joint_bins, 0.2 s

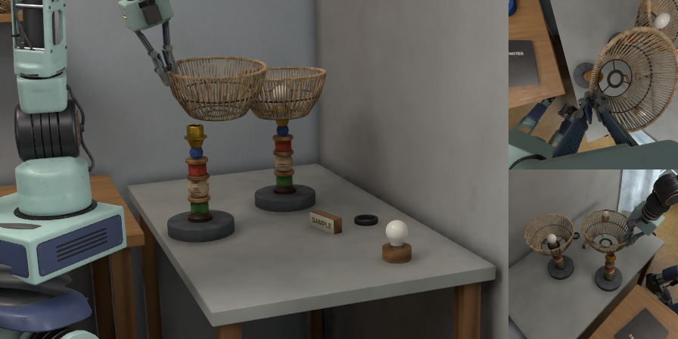R joints -46 -10 -28 112 -16 63 -33, 426 55 1115, 28 -9 -96, 79 -54 28, 6. Torso joints 297. Base. Camera -962 -1171 1350, 79 57 -24, 58 -81 -4

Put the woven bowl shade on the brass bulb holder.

121 125 141 129 122 140 125 0 128 128 128 128
